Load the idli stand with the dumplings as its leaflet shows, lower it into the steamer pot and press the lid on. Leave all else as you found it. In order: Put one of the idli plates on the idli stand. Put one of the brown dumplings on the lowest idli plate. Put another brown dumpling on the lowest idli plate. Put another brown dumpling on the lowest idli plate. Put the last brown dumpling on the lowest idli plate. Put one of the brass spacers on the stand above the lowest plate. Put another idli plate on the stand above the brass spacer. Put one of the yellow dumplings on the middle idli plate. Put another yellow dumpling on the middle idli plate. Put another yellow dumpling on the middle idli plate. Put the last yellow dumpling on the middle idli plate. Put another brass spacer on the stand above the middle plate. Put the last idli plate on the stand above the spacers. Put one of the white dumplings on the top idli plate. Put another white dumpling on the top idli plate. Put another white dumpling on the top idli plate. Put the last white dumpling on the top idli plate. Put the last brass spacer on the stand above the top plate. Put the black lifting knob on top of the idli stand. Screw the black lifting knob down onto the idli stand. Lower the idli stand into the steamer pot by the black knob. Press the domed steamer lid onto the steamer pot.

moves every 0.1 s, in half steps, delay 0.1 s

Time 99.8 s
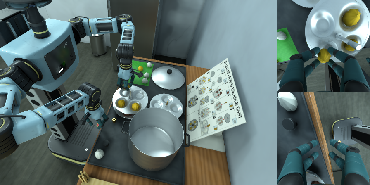C548 R456674357500600500410500544028t518478631i519522631m481522631r481478631e410600300 L489656403500600501456501410018t519517630i519483630m481482630r481518630e485605479

L497524500
Lt500498500i500502499m500504499r500496499
Lt500499500i500501499m500502499r500497499
hold
hold
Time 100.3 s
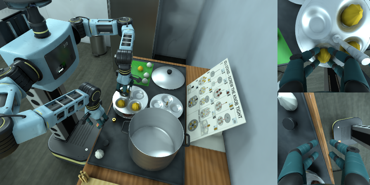C548 R456674358500600500410500544028t518478631i519522631m481522631r481478631e409599300 L489661401500600500456500410018t519517630i519483630m481482630r481518630e485608477

hold
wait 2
L499500504
hold
hold
L499498502
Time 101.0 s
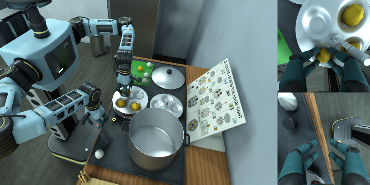C548 R456674358500600500410500544028t518478631i519522631m481522631r481478631e409600300 L489661401500600500456500410018t519517630i519482630m481482630r481518630e485608478

hold
hold
hold
Li500501500m500502500r500498500
L499496502t499500500i500501500m500501500r500499500
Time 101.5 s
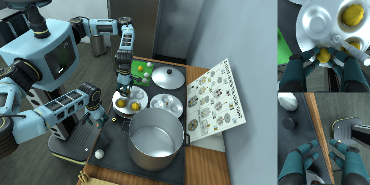C548 R456674358500600500410500544028t518478631i519522631m481522631r481478631e409599300 L489661401500600500456500410018t519517630i519482630m481481630r481518630e485608478

L499494502t500502500i500498500m500498500r500502500
L499486502t500505500i500496500m500496500r500504500
L499466502t500509500i500492500m500492500r500508500
L501448508
L512456545
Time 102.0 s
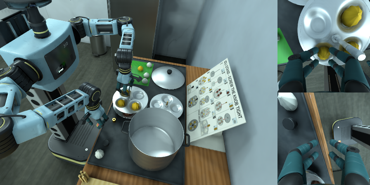C548 R456674358500600500410500544028t518478631i519522631m481522631r481478631e409600300 L489659401500600500456500410027t519522631i519479630m481478630r481522631e485607478

L524480588i500497501m500498501
L537506622
L542522637
L542532643
L541534645
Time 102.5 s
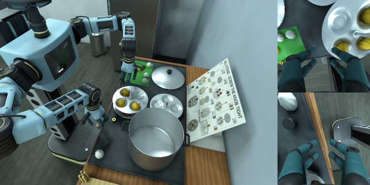C548 R456674358500600500410500544028t518478631i519522631m481522631r481478631e409600300 L494655419501600499456500410037t518527631i519473631m481473631r481527631e482606494

L541534645
L541534645
L544534644e434512594
L544534644e433508582
L542534643e434506570
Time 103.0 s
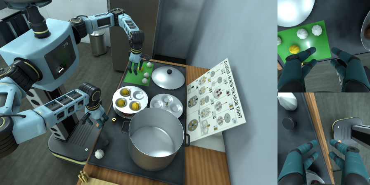C548 R456674358500600500410500544028t518478631i519522631m481522631r481478631e409600300 L504662449500600499456499410037t518527631i519473631m481473631r481527631e470611519

L539536638
L532540613
L522542581
L512532545
hold
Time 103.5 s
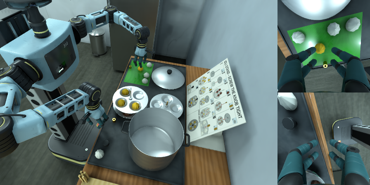C548 R456674358500600500410500544028t518478631i519522631m481522631r481478631e409600300 L512672477500600499456499410037t518527631i519473631m481473631r481527631e458613531

L500504506
hold
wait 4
L495498496
hold
hold
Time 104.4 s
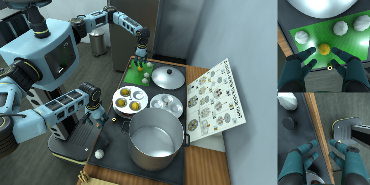C548 R456674358500600500410500544028t518478631i519522631m481522631r481478631e410600300 L513673478500600500456500410037t518527631i519473631m481473631r481527631e457613532

hold
hold
L501516498
L503534497
L503544497
L501540498
